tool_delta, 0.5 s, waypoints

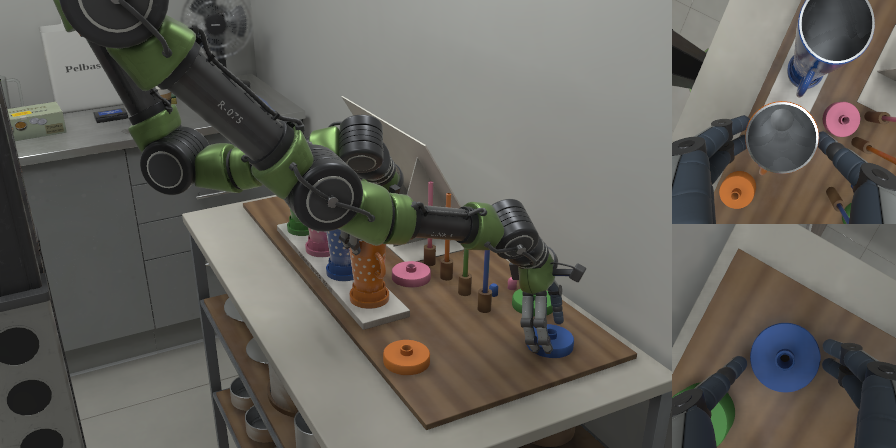R 348 756 1122, 23 96 -14, -52 0 -85, 82, tips 0 -50 145, 12 50 146, -12 50 147. L 38 633 1272, -17 97 19, 73 0 69, 69, tips 0 42 145, 12 -44 147, -12 -43 146. Base. Camera 1698, -2 43 90, 100 4 0

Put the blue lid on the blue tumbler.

R497500512500501500478t500510500i500493500m500493500 L500500500500499500518t500510500i500493500m500493500 B500500500
